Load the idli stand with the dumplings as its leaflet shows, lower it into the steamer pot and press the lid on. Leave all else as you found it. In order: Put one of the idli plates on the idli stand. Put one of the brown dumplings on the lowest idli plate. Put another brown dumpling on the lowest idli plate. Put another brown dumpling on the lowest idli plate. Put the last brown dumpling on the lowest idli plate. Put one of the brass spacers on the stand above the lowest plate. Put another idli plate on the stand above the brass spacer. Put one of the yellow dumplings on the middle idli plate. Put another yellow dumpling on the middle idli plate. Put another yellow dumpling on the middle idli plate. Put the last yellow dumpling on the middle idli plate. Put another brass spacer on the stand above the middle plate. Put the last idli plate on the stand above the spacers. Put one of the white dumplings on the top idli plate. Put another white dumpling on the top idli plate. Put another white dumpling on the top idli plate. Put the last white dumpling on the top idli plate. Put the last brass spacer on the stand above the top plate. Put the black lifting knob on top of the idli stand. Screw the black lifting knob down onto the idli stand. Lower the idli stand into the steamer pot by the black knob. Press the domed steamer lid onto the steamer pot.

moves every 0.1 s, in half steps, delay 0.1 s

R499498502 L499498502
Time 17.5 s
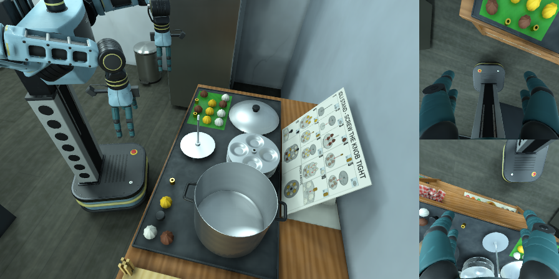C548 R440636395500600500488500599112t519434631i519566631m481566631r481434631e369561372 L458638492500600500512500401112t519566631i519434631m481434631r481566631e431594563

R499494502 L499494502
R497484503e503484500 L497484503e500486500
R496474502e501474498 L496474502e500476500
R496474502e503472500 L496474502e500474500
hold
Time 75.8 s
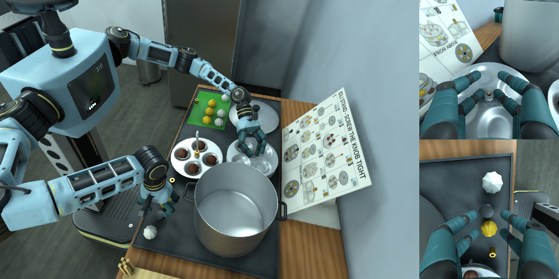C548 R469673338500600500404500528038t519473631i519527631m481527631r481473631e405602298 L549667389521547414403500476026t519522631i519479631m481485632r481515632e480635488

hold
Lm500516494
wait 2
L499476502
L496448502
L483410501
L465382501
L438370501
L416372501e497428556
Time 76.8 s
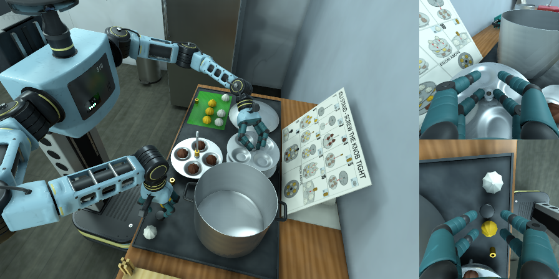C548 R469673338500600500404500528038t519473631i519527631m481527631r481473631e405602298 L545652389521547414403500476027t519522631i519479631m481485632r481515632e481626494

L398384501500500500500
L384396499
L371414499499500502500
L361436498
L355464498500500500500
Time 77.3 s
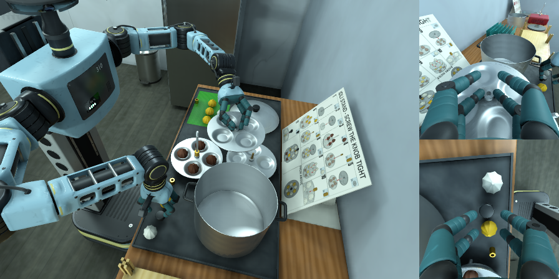C548 R469673338500600500404500528038t519473631i519527631m481527631r481473631e405602298 L523629389523547415403500475027t519522631i519479631m481485632r481515632e478612506

L355492498500500500500
L382516498
L416528499
L455526500
L479514500
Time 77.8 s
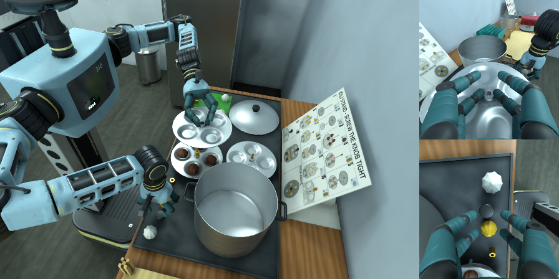C548 R469673338500600500404500528038t519473631i519527631m481527631r481473631e405602298 L499629388523547415403501474027t519522631i519479631m481485632r481515632e476611511

hold
hold
hold
hold
L497502503
L496504505
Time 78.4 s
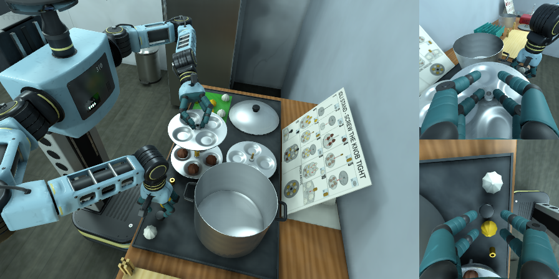C548 R469673338500600500404500528038t519473631i519527631m481527631r481473631e405602298 L497631388523547415403500475027t519522631i519479631m481485632r481515632e476612511

L496508505
L497510503
L497508500
L497504500
hold
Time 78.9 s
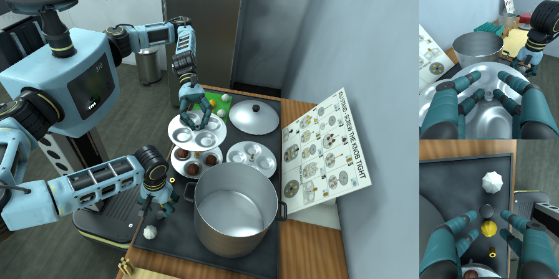C548 R469673338500600500404500528038t519473631i519527631m481527631r481473631e405602298 L496633389523547415403500475027t519522631i519479631m481485632r481515632e475613511

hold
hold
L499514502
L499532502
L499554502e500518497
L497570503
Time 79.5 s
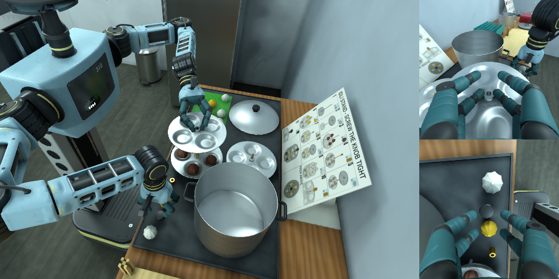C548 R469673338500600500404500528038t519473631i519527631m481527631r481473631e405602298 L496635388523547415403500475027t519522631i519479631m481485632r481515632e475614511

L497578503
L496580502
L496570502
L497558500
L499542502
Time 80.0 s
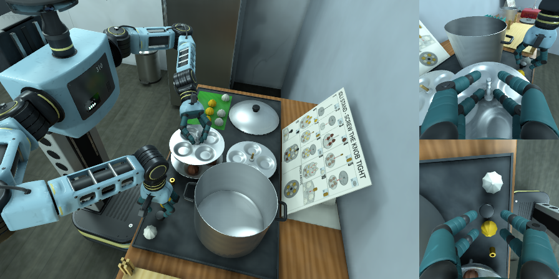C548 R469673338500600500404500528038t519473631i519527631m481527631r481473631e405602298 L496651388522547415403500475027t519522631i519479631m481485632r481515632e475621511

L499528502
L496514502
hold
hold
L499498502
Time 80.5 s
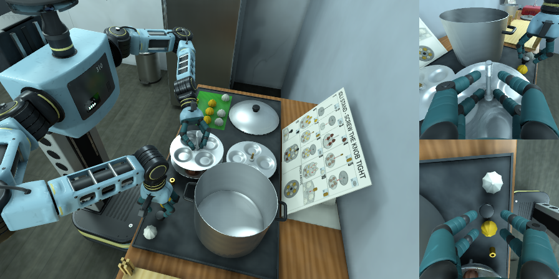C548 R469673338500600500404500528038t519473631i519527631m481527631r481473631e405602298 L496657388523547415403500475027t519522631i519479631m481484632r481515632e474624511

hold
hold
R499496507 Lm500508497r500492497
R501494511 L499496502m500499500r500499500
R502492515 L499492502t500502500i500498500m500498500r500502500
R502492515 L496488505t500505500i500495500m500496500r500504500
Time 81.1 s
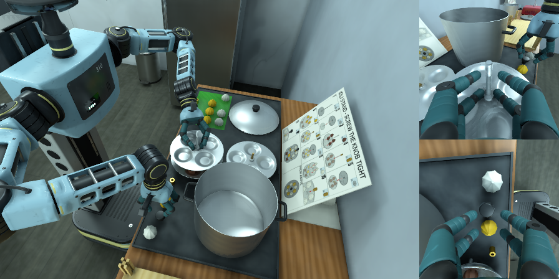C548 R469672339500600500404500528038t519473631i519527631m481527631r481473631e406602299 L496657388523547415403500475027t519522631i519479631m481483632r481515632e474624511

R502492515 L492474525t500507500i500493500m500488499r500514499
R502492515 L489464549502496501500t500503500i500495500m500489499r500512499
R502492515 L494466585516484506500t500501500i500498500m500493499r500508499e464454559
R501492517 L502480613532468512500
R502494515 L515504632548452521500
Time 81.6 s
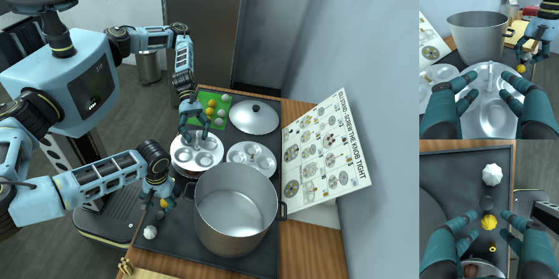C548 R470671342500600500404500528038t519473631i519527631m481527631r481473631e408601300 L496652398526551418405500469038t519527631i519473631m481472631r481527631e469618520

R502496513 L524524640557440529500
R504500511 L531538644561434537500
R502504510 L534542647560432544500
R501506511 L534544649556432549500
R501506511 L534542649550432555500e503486500
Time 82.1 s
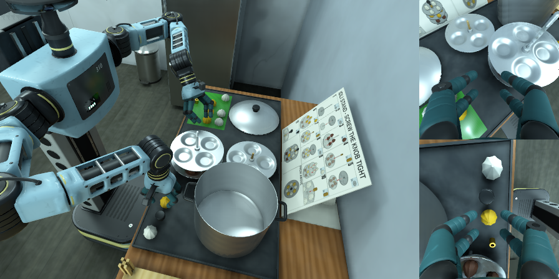C548 R471671344500600500404500528038t519473631i519527631m481527631r481473631e410601301 L501658426537581455424499435038t519527631i519473631m481472631r481527631e464613525

R501506511e507496504 L534544649545432561500e503490497
R501506511e510494506 L535546645540436561500e507496495
R501506511e513502506 L529550618529448552500
R502504510e512500505 L519550585520462538500
L509536548511478520500
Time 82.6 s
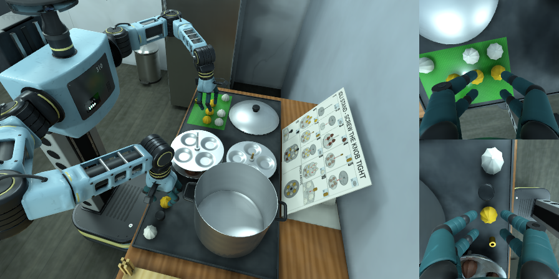C548 R472672347500600500404500528038t519473631i519527631m481527631r481473631e412600302 L508668457509599495463498407038t519527631i519473631m481472631r481527631e464612526

L502520523506488508500
hold
hold
hold
hold
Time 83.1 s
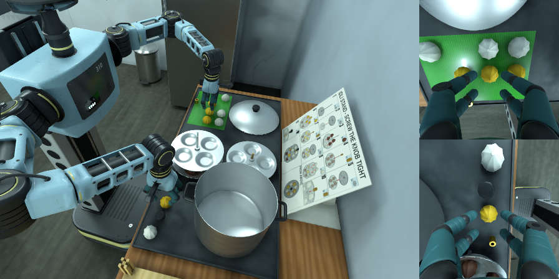C548 R472673347500600500404500528038t519473631i519527631m481527631r481473631e413600302 L509673464500600500473500404038t519527631i519473631m481472631r481527631e464613526

hold
hold
R496500499
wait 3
R500518500
R501534498
R500544497
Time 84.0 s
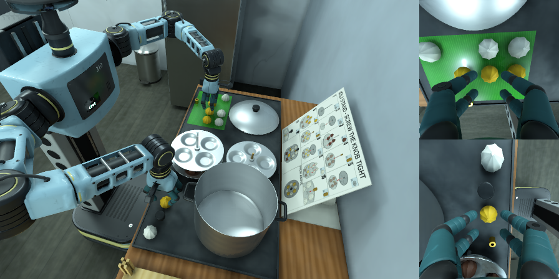C548 R472674347500600500404500528038t519473631i519527631m481527631r481473631e413601302 L509673464500600500472500404038t519527631i519473631m481472631r481527631e464613526

R498542499
R497532500
R497520500
R498510499
hold
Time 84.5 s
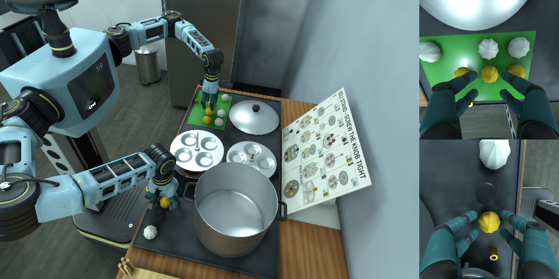C548 R472682347500600500404500528038t519473631i519527631m481527631r481473631e415604302 L509673464500600500472500404038t519527631i519473631m481472631r481527631e464613526

hold
hold
Rt500505500i500494500m500495500r500506500
Rt500511500i500488500m500489500r500512500
Rt500511500m500489500r500511500
Rt500503499i500494498m500495499r500505498
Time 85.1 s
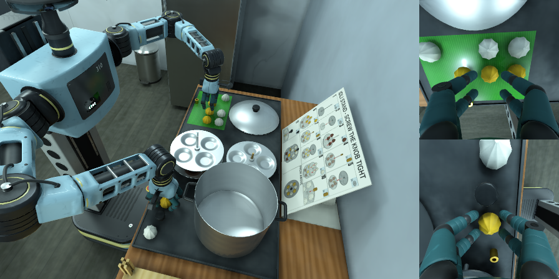C548 R472682347500600500404500528029t519478631i519522631m481523631r481478631e415604302 L509673464500600500472500404038t519527631i519473631m481472631r481527631e464613526

Rt500502499i500492497m500493498r500507497
hold
Ri500494498m500494498
Ri500496498m500496498
R499494502m500497499
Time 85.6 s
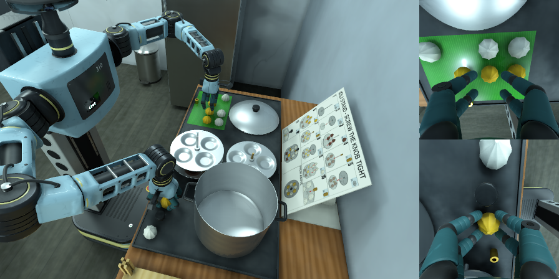C548 R472682347500600500404500528019t519482630i519517631m481518630r481481631e415604302 L509673464500600500472500404038t519527631i519473631m481472631r481527631e464613526

R498470506
R497440513500502500500i500496499m500496499
R494408540500506500500
R492390570500508500500e523452523
R500390601500512500500e547444541
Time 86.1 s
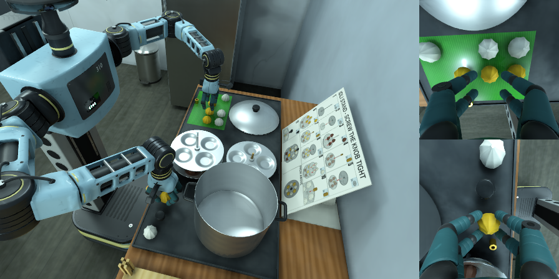C548 R472674349500600500404500529019t519482630i519517630m481518630r481482630e414601302 L509673464500600500472500404038t519527631i519473631m481472631r481527631e464613526

R514400621500516500500e568440562
R543424628499518502500
R564452625502518501500
R566494598502516501500
R553530567
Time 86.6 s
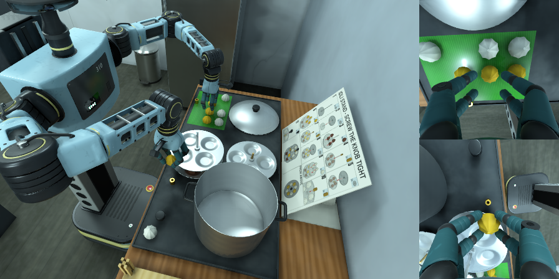C548 R477655373500600499408500539019t519482630i519517630m481518630r481483630e428590316 L509673464500600500472500404038t519527631i519473631m481472631r481527631e464613526

R529544536501506498500
R511540515r500504499
R502524501t500502499
Ri500497499 L498498499
hold
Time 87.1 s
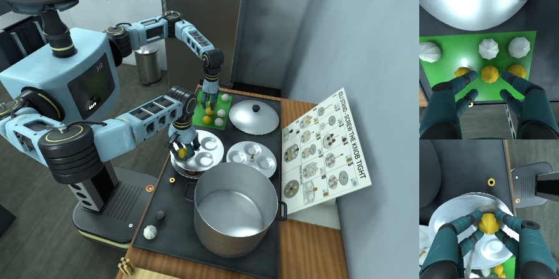C548 R484661382499600499410500544018t519482630i519516630m481518630r481483630e437592324 L509673464500600500472500404038t519527631i519473631m481472631r481527631e464613526

hold
hold
Ri500498499m500497499r500503499 L498516496
R497496500t500501500i500499500m500499500r500501500 L498532496
R497494500t500499500i500501500m500501500r500499500 L498542496
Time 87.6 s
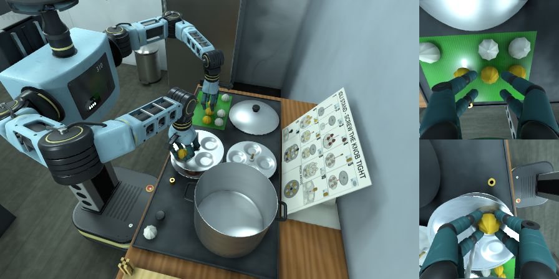C548 R484661382500600500410500544018t519482630i519517630m481518630r481483630e437593324 L509674463500600500472500404038t519527631i519473631m481472631r481527631e464613526

R498486499t500496500i500503500m500503500r500497500 L498540499
R498462499t500494500i500505500m500505500r500495500 L498530499
R498442499t500492500i500509500m500508500r500491500 L498520499
R497448500t500495501r500493501
Rm500504501
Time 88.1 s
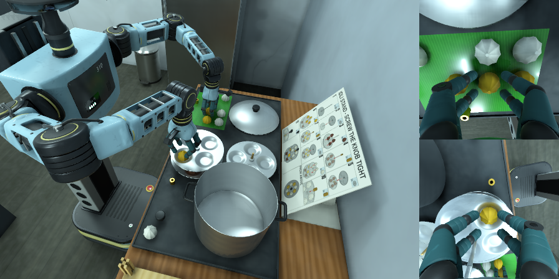C548 R485655382500600500410500544032t519475630i519523631m481524630r481476631e436591324 L510682463500600500473500404038t519527631i519473631m481472631r481527631e465615525

Rt500499501
Rr500499500
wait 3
Rt500505500i500496501m500495500r500505500 Lt500494500i500507500m500506500r500494500
Lt500488500i500512500m500512500r500488500
Lt500491500i500509500m500509500r500491500
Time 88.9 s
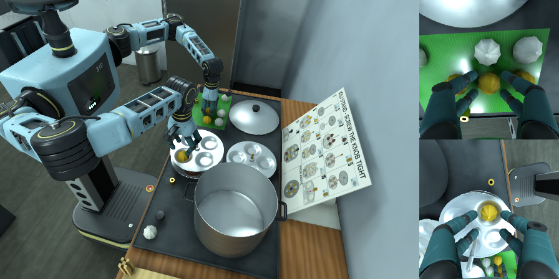C548 R485653382500600500410500544034t519475631i519525631m481525631r481475631e436589324 L510682463500600500472500404032t519524631i519476631m481475631r481525631e465615525

Rt500503499i500495499m500494499r500505499 Lt500496499i500507498m500507498r500494498
Rt499500500i500499500m500499500r500501500 Lt500496498i500509497m500509497r500492497
hold
Rm500502500 Lt500494499i500509498m500508498r500491498
Rr500499500 Lt500496499i500505498m500504499r500494499
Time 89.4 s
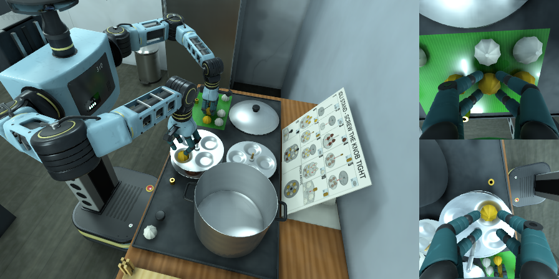C548 R485653382500600500410500544027t518478631i519522631m481521631r481479631e436589324 L510682463500600500472500404019t519518630i519483631m481483630r481518630e465615525

R494498495 L498494499
R473496479 L500474494t500497499i500505498
R447498457 L503448484500502500500
R416516429 L514426454
R395542411e409518410 L526416422500504500500
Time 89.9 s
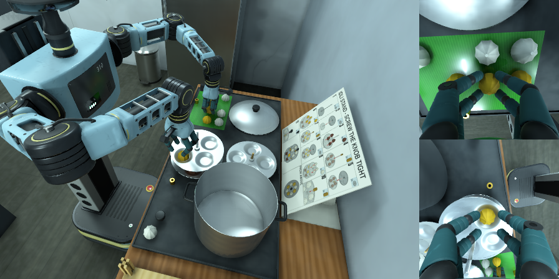C548 R481652379500600499410500544028t518478631i519522631m481522631r481478631e433589320 L510678463500600500472500404018t519517630i519483631m481482631r481518631e465615524

R386570403e398530411 L538420393500506500500
R390588410 L541432377500508500500
R412594431 L539440367500508500500
R439586455 L530446362501508498500t500497499i500507498m500506498r500494498
R464558477 L517452358500508497500t500496499m500507498
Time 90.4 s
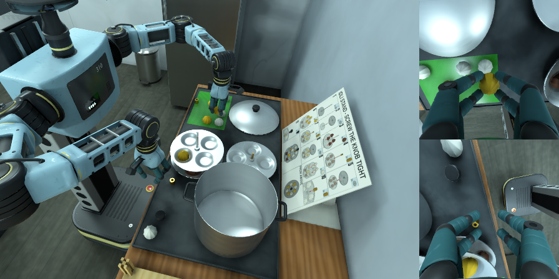C548 R459669360501600500410501544028t518478631i519522631m481522631r481478631e410598301 L519661438499600500468500405017t519517630i519483631m481483631r481517631e481609501

R484528491 L503458357500508497500i500507498r500493498
L487466356498508499500
L472474356498508499500e507480371
L454484359498508499500
L442490362498510496500
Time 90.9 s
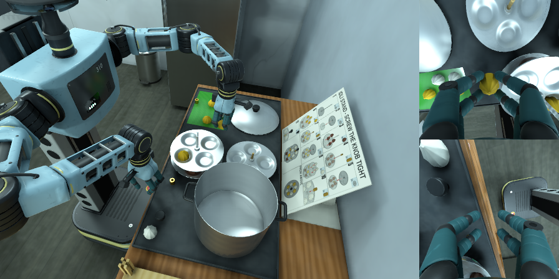C548 R456674358500600500410500544028t518478631i519522631m481522631r481478631e409600300 L519654410499600501462500407016t519516630i519484630m481483630r481517631e485606478

L433500367498508496500
L432508374498508499500
L444526403498506499500
L462542437
L481544470
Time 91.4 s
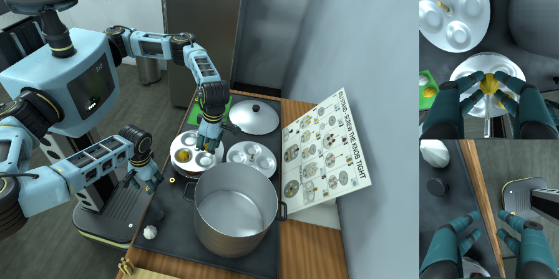C548 R456674357500600500410500544028t518478631i519522631m481522631r481478631e409599300 L505655380500600501457501410016t519516630i519484630m481484630r481517631e480606451

L492536491
L496522499
Lt500498499i500503499m500503499r500496498
hold
hold
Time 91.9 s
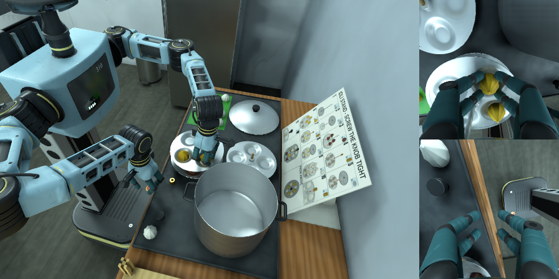C548 R456674357500600500410500544028t518478631i519522631m481522631r481478631e409599300 L504661377500600500456500410016t519516630i519484631m481483630r481517630e480608450

Li500504499r500496499
hold
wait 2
L499500504
hold
hold
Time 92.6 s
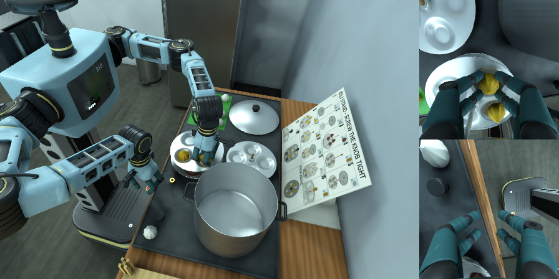C548 R456674357500600500410500544028t518478631i519522631m481522631r481478631e409599300 L504662377500600500456500410016t519516630i519484631m481483630r481517630e480608451

L499498504
hold
hold
hold
hold
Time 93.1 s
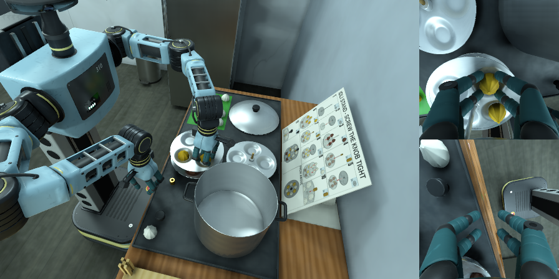C548 R456674357500600500410500544028t518478631i519522631m481522631r481478631e409599300 L504662378500600500456500410016t519516630i519484631m481483630r481517630e480608451

Lt500499500i500502499m500502499r500498499
L499496502t500499500i500501500m500499500r500499500
L499492502t500502500i500498500m500498500r500502500
L497486503t500504500i500496500m500496500r500504500
L497466503t500509500i500490500m500492500r500509500
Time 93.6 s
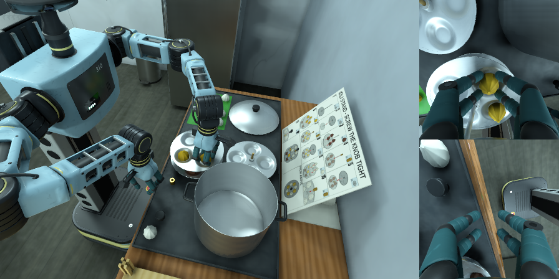C548 R456674357500600500410500544028t518478631i519522631m481522631r481478631e409599300 L504661378500600500456500410020t519518630i519482631m481481631r481519631e480608451

L502450510t500508500m500492500r500509500
L521450540r500506500
L542462577t500503500
L558482609t500501501
L561498628
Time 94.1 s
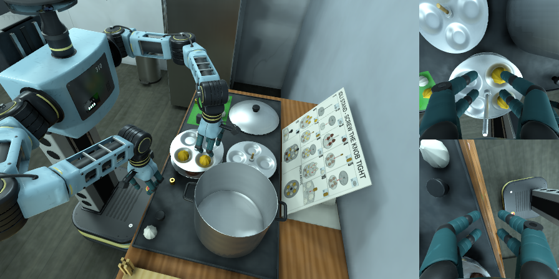C548 R456674357500600500410500544028t518478631i519522631m481522631r481478631e409599300 L508653385501600500456500410037t519527630i519473631m481473631r481527631e482604456

L553510637
L538520642
L520528645
L501536644
L481542643
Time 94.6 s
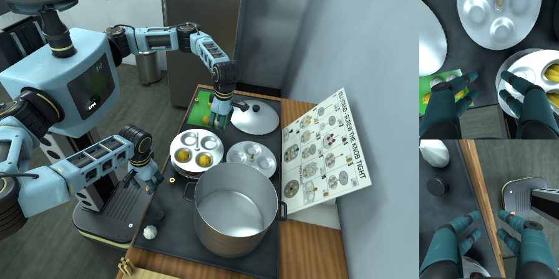C548 R456674357500600500410500544028t518478631i519522631m481522631r481478631e409600300 L517656414501600499456500410037t519527631i519473631m481473631r481527631e485606481

L466548640
L452554634
R499500502 L444556621
L451558595
L463554566
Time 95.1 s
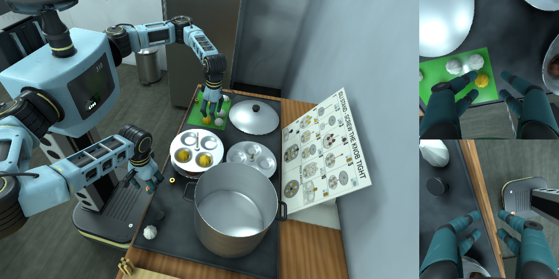C548 R456674358500600500410500544028t518478631i519522631m481522631r481478631e409600300 L510667443501600499456500410037t519527631i519473631m481473631r481527631e476611510

L478538537
L488520516
hold
hold
hold
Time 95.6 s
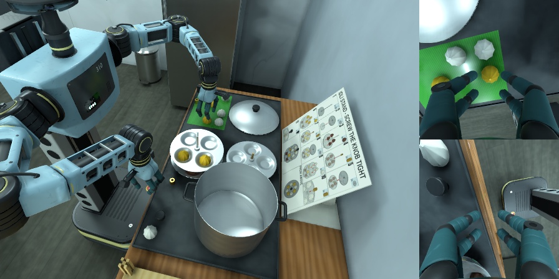C548 R456674358500600500410500544028t518478631i519522631m481522631r481478631e409600300 L506673449500600500456500410037t519527631i519473631m481473631r481527631e471614518

hold
hold
L498498499
hold
L498498499
L498500499
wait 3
L498516499
L500532497
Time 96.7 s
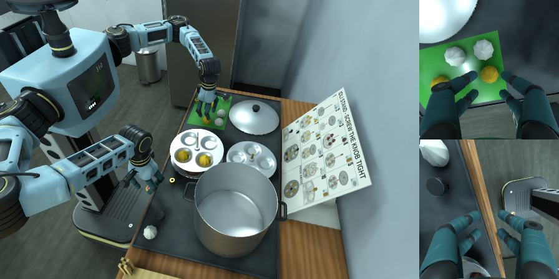C548 R456674358500600500410500544028t518478631i519522631m481522631r481478631e409600300 L506673449500600500456500410037t519527631i519473631m481473631r481527631e472614517

L500542497
L500540500
L499530502
L497520500e501502498
Le503496497
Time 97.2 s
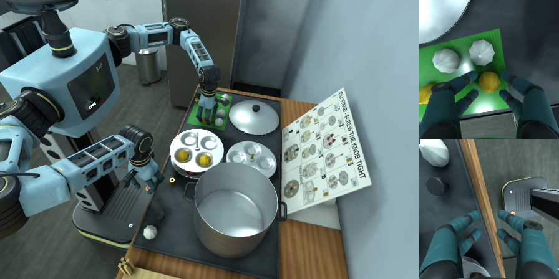C548 R456674358500600500410500544028t518478631i519522631m481522631r481478631e409600300 L506681449500600500456500410037t519527631i519473631m481473631r481527631e472617516

hold
hold
hold
Lt500494500i500506500m500505500r500495500
Lt500488500i500512500m500511500r500489500
Lm500511500
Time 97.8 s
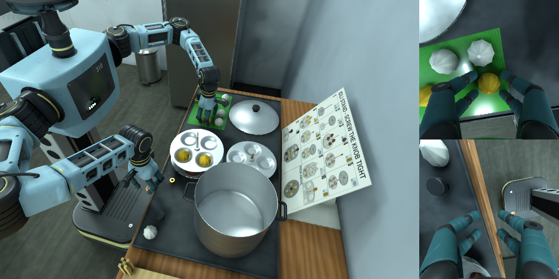C548 R456674358500600500410500544028t518478631i519522631m481522631r481478631e409600300 L506682448500600500456500410036t519526631i519474631m481474631r481526631e472616516

Lt500497499i500505499m500504499r500495499
Lt500496498i500508497m500507498r500493498
hold
Li500506498
Lt499498499i500502499m500504499r500496499
